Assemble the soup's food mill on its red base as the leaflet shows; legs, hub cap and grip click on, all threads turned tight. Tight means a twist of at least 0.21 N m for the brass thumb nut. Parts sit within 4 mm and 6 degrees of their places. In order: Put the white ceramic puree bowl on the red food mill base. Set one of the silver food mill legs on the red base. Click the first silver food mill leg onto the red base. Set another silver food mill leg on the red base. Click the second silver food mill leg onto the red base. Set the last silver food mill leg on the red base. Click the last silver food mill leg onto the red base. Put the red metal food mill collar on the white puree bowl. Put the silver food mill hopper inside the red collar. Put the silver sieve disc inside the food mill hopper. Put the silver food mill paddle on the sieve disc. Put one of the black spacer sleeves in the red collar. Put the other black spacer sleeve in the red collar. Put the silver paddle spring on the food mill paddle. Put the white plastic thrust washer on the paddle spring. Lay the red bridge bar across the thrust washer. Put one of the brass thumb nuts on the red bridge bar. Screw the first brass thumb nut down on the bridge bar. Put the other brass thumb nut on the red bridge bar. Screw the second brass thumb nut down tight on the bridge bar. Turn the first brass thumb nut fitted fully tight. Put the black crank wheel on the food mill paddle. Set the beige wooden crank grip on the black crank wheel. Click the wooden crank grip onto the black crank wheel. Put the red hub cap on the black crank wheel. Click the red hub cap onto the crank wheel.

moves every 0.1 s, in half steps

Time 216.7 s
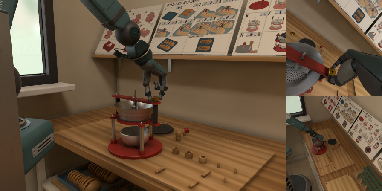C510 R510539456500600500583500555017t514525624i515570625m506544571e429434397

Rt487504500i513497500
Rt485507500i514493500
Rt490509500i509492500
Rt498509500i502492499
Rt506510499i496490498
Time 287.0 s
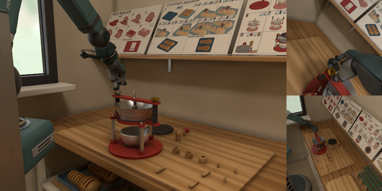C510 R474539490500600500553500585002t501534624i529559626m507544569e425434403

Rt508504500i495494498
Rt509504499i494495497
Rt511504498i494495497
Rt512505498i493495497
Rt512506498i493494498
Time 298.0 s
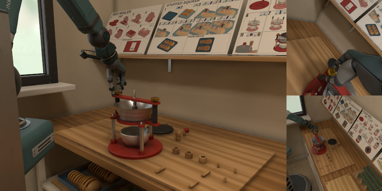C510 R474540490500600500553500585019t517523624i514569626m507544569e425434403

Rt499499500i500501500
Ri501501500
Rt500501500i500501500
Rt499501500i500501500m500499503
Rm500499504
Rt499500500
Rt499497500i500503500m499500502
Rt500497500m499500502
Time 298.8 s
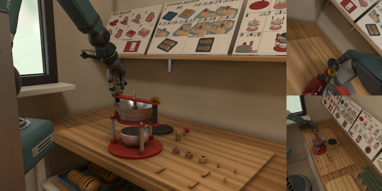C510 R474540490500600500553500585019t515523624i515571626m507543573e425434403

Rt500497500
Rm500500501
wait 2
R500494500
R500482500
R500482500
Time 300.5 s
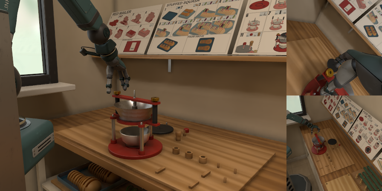C510 R474537490500600500553500585090t515492624i520602625m504592626e424434402

Rm503524501
hold
hold
hold
R500498500498492495500t500517501i500490500m500488500
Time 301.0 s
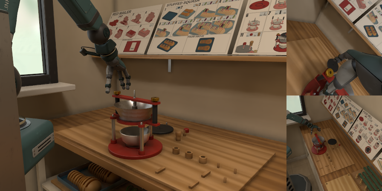C510 R474537490500600500553500585096t515488623i524602625m507607625e424434402

R497496501496482490500
R495496502493470480500t500515501m500488500
R493496501491462475500t500512500i500492499m500488500
R493494501490460472500t500514500i500489500m500488500
R493494501490462472500t500513500i500489500m500488500
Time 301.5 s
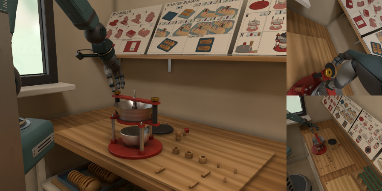C510 R474535490523597496523498597055t515514624i524584626m507585625e423433401

R493496501491470479500t500511500i500488500m500488500
R496498500495480485500t500502500i500489500m500488500
R497498501499490493500t500502500i500495500m500495500
Rt500498500
Rt500504499i500498499m500499499
R500500500500500500500t500502500i500498500m500498500
R500502500t500504499i500497499m500497499
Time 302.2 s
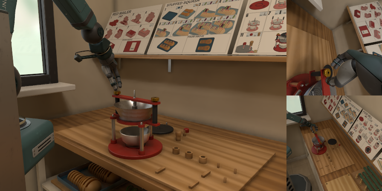C510 R473535490532595497510500599037t515521624i524573625m507573625e422433400

R500512500t501513498i499493499m500493499
R500520500t500504500i500498500m500498500
R502522501t500497501i500502501m500501501
R502520501i501504501
R500514500t500494500
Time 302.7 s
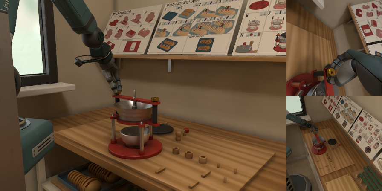C510 R473539490533595497510500599032t515524624i524571625m507571625e423434402

Rt500498500
R500500500
Rt500505500i500495500m500495500
hold
Rt500505500i500494500m500495500
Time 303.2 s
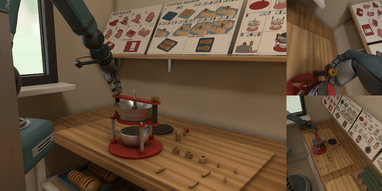C510 R473540490533595497510500599030t515524624i524569626m507569625e423434403

Rt500499500i500494500m500495500
Ri500494500m500495500
Ri500494500m500495500
Ri500493500m500499500
Rt501507499i499496499m500497499
Rt502520495i498491496m499491496
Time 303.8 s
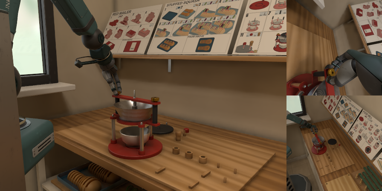C510 R473540491533594497510500599024t515523624i525562627m507563626e423434403

Rt503530490i497485493m499486493
Rt503531489i497482493m499485493
Rt503531489i496481493m499484493
Rm499485493
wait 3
R503500499499502502500
R505498498501512509500
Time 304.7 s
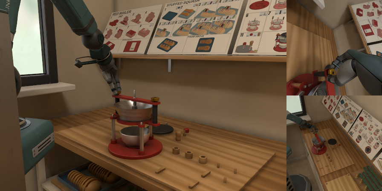C510 R473540491532595497510500599020t515527624i524562626m507561625e423434403

R507498499502522516500
R510498498503526519500
R510498498505528519500
R509500495505528519500
R509500495506526518500
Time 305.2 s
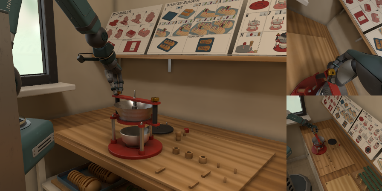C510 R474540491514599495533500594020t512526624i523561626m507561625e424434404

R509500495506526516500
R507500494506528516500
R507500494508528516500t508531488i498483493
R507500494508526516500
R507500494509526515500
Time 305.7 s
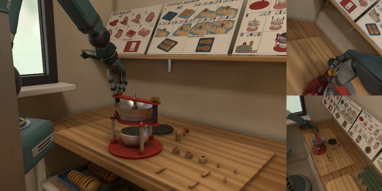C510 R474540490498600501555500583017t510528624i525559625m507561625e425434404

R506500496511526515500t511531488i496486494m498484492
R504500495512528514500
R505500493514528514500
R503502493514526514500t513530489i496485494m499484493
R503502493512524512500
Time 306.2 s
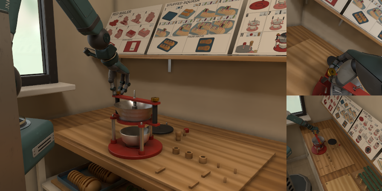C510 R474540490487598515574500567017t509528623i524560625m506562625e425434402

R502502494508516508500
Rt515530489i497484494m499483492
hold
R501502498t516530488m498482491
R500500500500500500500
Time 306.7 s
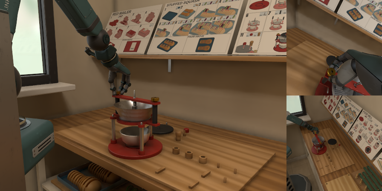C510 R475540490485597519578500562017t509529623i524560626m508562625e424434402

hold
Rt517530488i497483493
hold
Rt515526491i497486495m499485493
Rt507511497i498494498m500493497
R501502498499502502500t500499500i499501500m500501500
Rt500497500i499503500m500503500
Rt500495500i500505500m500505500
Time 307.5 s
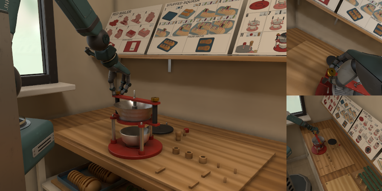C510 R475540490485597520579500562020t508527623i525562626m506563625e424434402

Rt504493501i500510500m500509500
Rt505495501m500507500
Rt505499501i499505500m500504500
hold
Rt502502500m500499500
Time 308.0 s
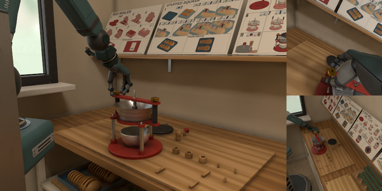C510 R475540490485597519579500562034t514522624i524572626m506571626e425434402

hold
hold
R499500502498492495500
R497500501494484489500
R497498501491478485500
R497498503491476485500
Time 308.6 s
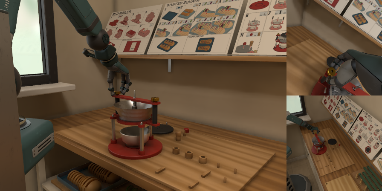C510 R475540490491599513570497571033t515523624i524572626m506571625e424434402

R497500503491476485500
R497500503491476485500
R497498503492476484500
R497498503492476484500
R495500502491476485500
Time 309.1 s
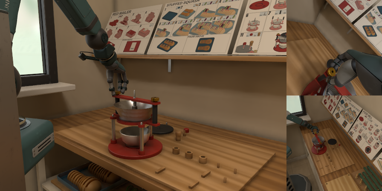C510 R474540490503600505553495584033t515523624i524572626m506571625e424434402

R495500502491476485500
R497500503492476484500
R497500503492476484500
R496500500492476484500
R496500500492476484500
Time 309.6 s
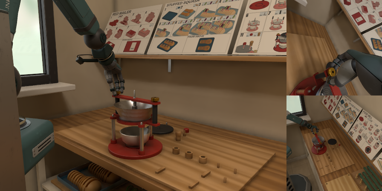C510 R474540490518598499532496595033t515523624i524572626m506571625e424434403

R496500500491478485500
R497500503491478485500
R497500503493478486500
R496500500495482487500
R498500499497490492500
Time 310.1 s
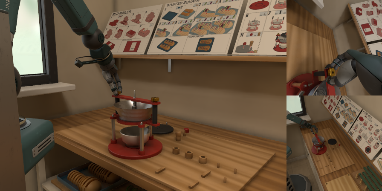C510 R473540490532595497511500599033t515523624i524572626m506571625e423434403

hold
hold
Rt501504501i500493500m500495500
Rt501504501
Rt500505500i500493500m500494500
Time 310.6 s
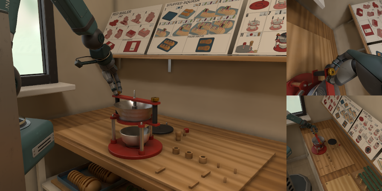C510 R473540490533595497510500599026t515525625i524566626m506567626e423434403

Rt500501500i500493500m500494500
Rt500500499i500493499m500494499
Ri500498499m500494499
Rt501515496i499493497m500495497
Rt503529491i498487495m499491495
Rt504537486i497482493m499487493
Ri497481493
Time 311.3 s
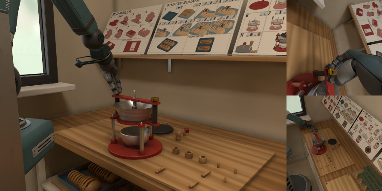C510 R473540490532595497510500599020t516527624i524564626m506562625e423434403

Ri497480493m500486494
hold
Rt502534486
hold
R500500500499502502500t501527490i495486494m499488494
R504500502501510509500t501524492i496487495m499490495
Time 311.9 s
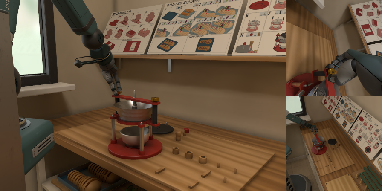C510 R473540490532595497511500599019t516528624i526562626m507562625e423434403

R506498500502520516500m499489495
R509498499505526519500t503527491i496486495m499488495
R509498499505528519500t504530488i496484494m499486493
R510498498505528519500t506533486i496483493m499484492
R510498496506528518500
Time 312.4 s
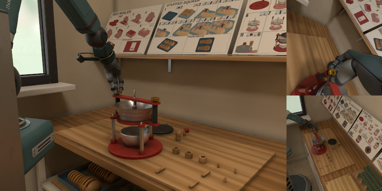C510 R474540491514599495533500594018t513528624i525559625m506563625e424434404

R509500495506526516500i496486494m499484493
R509500495508526516500
R509500495508528516500
R509502495508528516500
R507502494511528515500t510532487m499483493
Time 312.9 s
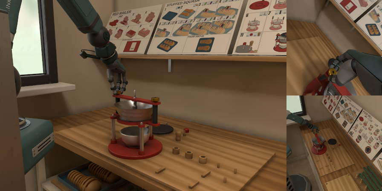C510 R474540490498600501555500583017t510529624i524559625m506564625e425434404

R508502492512528514500
R508502492512528514500
R508502492512528514500t512532487i497485494
R508502492514528514500
R506502492514526512500
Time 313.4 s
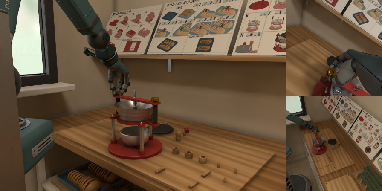C510 R474540490487598515574500567017t510529623i525560625m506564625e425434402

R506502492508516508500t514532487i496484494m500482492
R505502493
hold
hold
R500500500500500500500t515532487i496482493
hold
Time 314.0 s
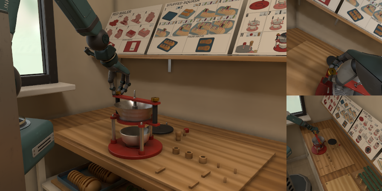C510 R474540490485597519578500562017t510530624i525560626m508564625e424434402

hold
Rt515533486i495483492
R500500500500500500500
hold
Rt516533486
hold
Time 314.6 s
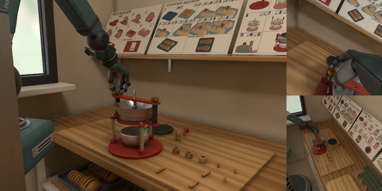C510 R474540490485597519578499563017t512529624i526560625m508564625e424434402

hold
Rt509518495i497491497m498490496
R503500497501504503500t499500500i500499500m500499500
R504502495t499498500i500502500m500502500
Rt500496500i500504500m501504500
Rt502493500i501511500m500508500
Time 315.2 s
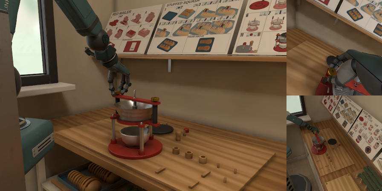C510 R474540490485597520579500562025t512526624i526564626m508567625e424434402

R503500497t503494500i500510499m499508500
Rt502497500i498507499m499503500
Rt502500500i497502500
Rt501501500i498499500
R500500500500500500500t501501500
Ri500499500
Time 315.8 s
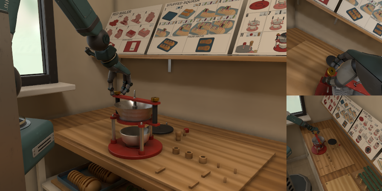C510 R475540489485597520579500562034t515522624i524571625m507571625e424434402

hold
hold
R499500502498492495500
R497500503494484489500
R497498503491478485500
R497498503491476485500
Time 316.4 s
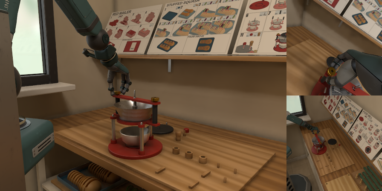C510 R475540490490598514572497570034t515522624i524571625m507571625e424434402

R497500503491476485500
R497500503491476485500
R497500503491476485500
R497500503492476484500
R497500503492476484500
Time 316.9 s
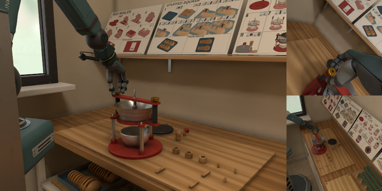C510 R474540490504600504551494586034t515522624i524571625m507571625e424434403

R497500503491476485500
R495498502491476485500
R495500502492476484500
R495500502492476484500
R497500503491478485500
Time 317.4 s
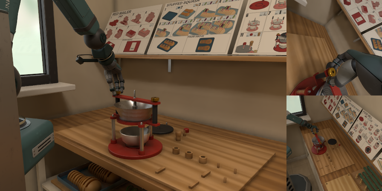C510 R474540490519598498530496595034t515522624i524571625m507571625e424434403

R497500503491478485500
R496500500492476484500
R496500500494478484500
R497500501494482489500
R499500502496490494500
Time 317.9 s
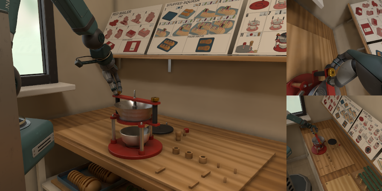C510 R474540490531595497512500599034t515522624i524571625m507571625e423434403

hold
hold
Rt500504500i500496500m499495500
hold
Rt500504500i500495500m500495500
Rt500499500i500495500m500495500
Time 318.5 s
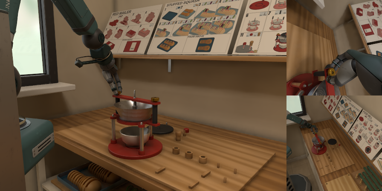C510 R474540490532595496510500599026t515525624i524566625m506566625e423434403

Ri500496500m500495500
Ri500495500m500495500
Ri500495500m500497500
Ri500495500m500500499
Rt501512498i499496499m500495498
Rt502519496i498493497m499492496
Rt501515496i498494497m500493497
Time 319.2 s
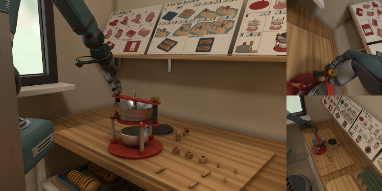C510 R473540491532595497510500599020t515526624i524561625m506561625e423434403

Rt501516496i498491497m500491497
Rt502517496
Rt502518495m499490496
Rt502519495i499491497
Rt502520494
R500500500500502500500t502521494m500489496
R503500499501512509500t503522493i498490496m500489495
R506500500502522516500t503523493i498490497m500488495
R507500499505526519500
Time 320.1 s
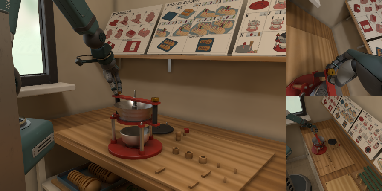C510 R474540491526597495518500598019t514526624i524559625m507561625e424434403

R507500499505528519500t504525492m499487494
R508500497505528519500t506526491i497490496
R508500497506526518500t507527491i497489496m498486494
R508500497506526516500t508528490m498485493
R509500495508528516500t509529490i498488495
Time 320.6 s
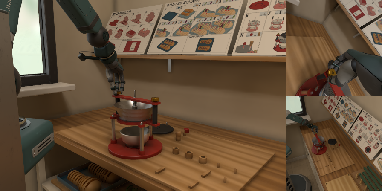C510 R474540491508600497542500591019t511526624i524559625m506561625e425434404

R509500495508528516500t509530489m499484492
R509502495508528516500
R509502493509528515500t507531488i497488495m499482491
R508502492512526514500
R507502494512528514500
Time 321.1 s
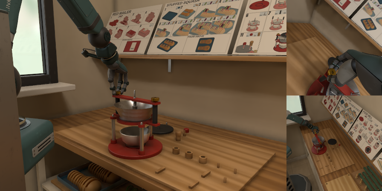C510 R474540490493600506563500577018t513527624i525558625m507562625e425434403

R507502494514528514500
R505502493514528514500
R503502493514524512500
R504502495508516508500
R504502495503506503500t512530489m498481491
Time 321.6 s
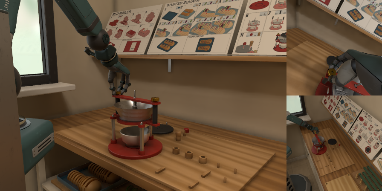C510 R474540490485597519578500563017t510528623i525558625m507562625e425434402

hold
hold
R500500500500500500500t514530489
hold
hold
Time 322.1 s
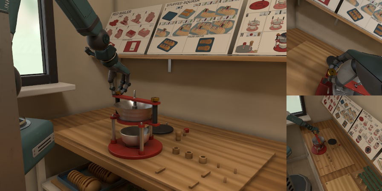C510 R474540490485597520578500562018t511528623i525558625m508562625e424434402

hold
Rt509519495i497492497m498488495
R503502497t502503499i499499499m500498499
R504502495t500498500i500502500m500502500
Rt500497500i501504500m501504500
Rt501493500i500510500m500508500
Rt503494501i500510500m499508500
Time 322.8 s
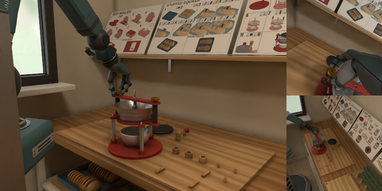C510 R475540490485597520579500562024t511525623i526563625m508565625e425434402

Rt503498501i498508500m499505500
Ri499503500m499501500
Rt502502500i499500500
hold
Rt501501500
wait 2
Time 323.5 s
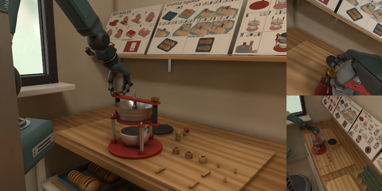C510 R475540490485597520579500562034t515522624i524571625m507571625e425434402

R500500500497492497500
R497500501493484491500
R497500503493480486500
R497500503491476485500
R497500503491476485500
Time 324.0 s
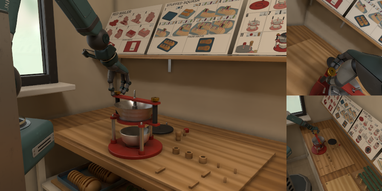C510 R475540490492599512569497572034t515522624i524571625m507571625e425434402

R497498503492476484500
R497498501492476484500
R497500501491476485500
R497500503491476485500
R497500503492476484500
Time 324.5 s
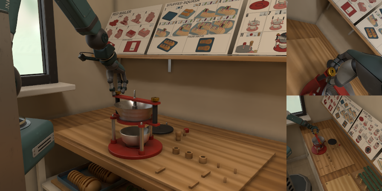C510 R474540490506600503548495588034t515522624i524571625m507571625e424434403

R495500502492476484500
R495500502491476485500
R495500502491476485500
R496500500492476484500
R496500500492476484500
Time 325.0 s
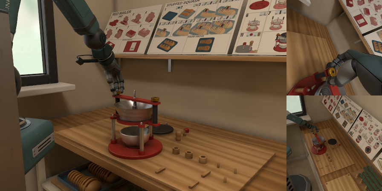C510 R474540490520598498528496596034t515522624i524571625m507571625e424434403

R497500503492478484500
R497500503493480486500
R497500501494482489500
R498500499497490492500
hold
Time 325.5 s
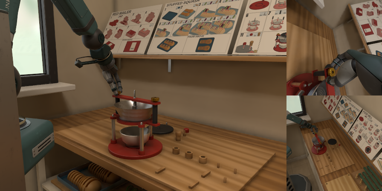C510 R474540490532595497511500599034t515522624i524571625m507571625e423434403

R500500500500500500500
Rt500505500i500496500m500495500
hold
Rt500505500i500496500m500495500
Rt500499500i500496500m500495500
Rt500499500i500496500m500495500
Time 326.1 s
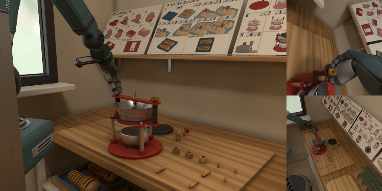C510 R474540490532595497511500599025t515526625i524566625m507565625e423434403

R499500502i500496500m500495500
Ri500496500m500500499
Ri500496500m500501500
Rt501507499i499498500m500497499
Rt502519495i498493497m499490497
Rt502521494i498492497m499490496
Rt503523493i498489496m499490496
Rt503524493i498488496m500489496
